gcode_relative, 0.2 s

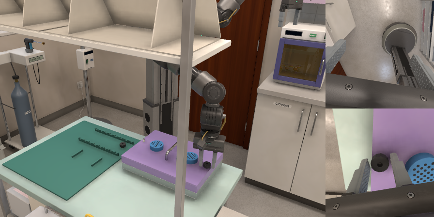R 645 -298 88, 0 0 -100, -75 -66 0, 36. L 400 412 511, 0 0 -100, 0 -100 0, 110. Base. Camera 1314 -957 760, -75 50 -43, 55 83 1

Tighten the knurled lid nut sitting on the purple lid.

T1 G91 G1 X-0.2 Y-0.2 Z-0.4 A0.0 B0.1 C22.9 S35.7
